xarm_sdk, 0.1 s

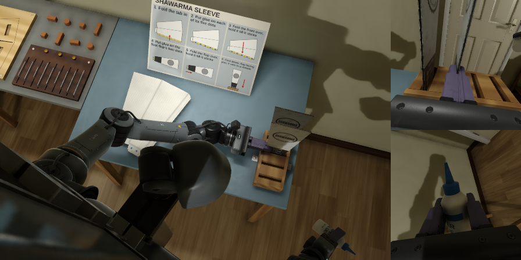R 410 -406 915, 78 -32 -54, -61 -14 -78, 39. L 561 -87 862, 34 -94 -1, -94 -34 -1, 2. Base. Camera 95 -110 2091, 28 20 -94, 57 -82 0
right.set_servo_cartesian([409.9, -405.9, 915.5, -124.6, -17.8, -100.7])
right.set_gripper_position(351)
left.set_servo_cartesian([560.8, -87.4, 862.0, -148.2, -89.0, -102.1])
left.set_gripper_position(20)
base.move(0.0, 0.0, 0.0)

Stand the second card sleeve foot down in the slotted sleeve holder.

right.set_servo_cartesian([409.9, -405.6, 916.0, -124.6, -17.8, -100.7])
right.set_gripper_position(9)
left.set_servo_cartesian([561.4, -87.1, 855.7, -136.0, -88.6, -114.1])
left.set_gripper_position(1)
base.move(-0.1, 0.0, 0.0)
